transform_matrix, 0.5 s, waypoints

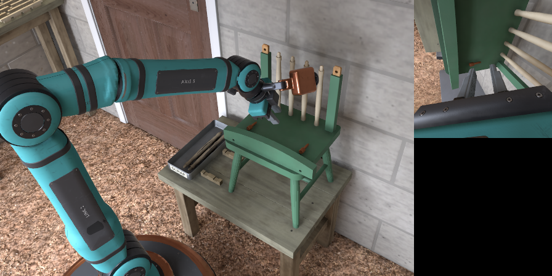R 525 -352 408, 35 -35 -87, 93 5 36, 29. Camera -439 -550 1242, 67 30 -68, 32 -94 -11
matrix: 0.084 0.932 0.352 0.525 0.937 0.045 -0.345 -0.352 -0.338 0.359 -0.870 0.408; gripper: 0.029

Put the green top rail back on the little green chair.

matrix: 0.347 0.938 0.001 0.487 0.938 -0.347 -0.005 -0.333 -0.004 0.003 -1.000 0.358
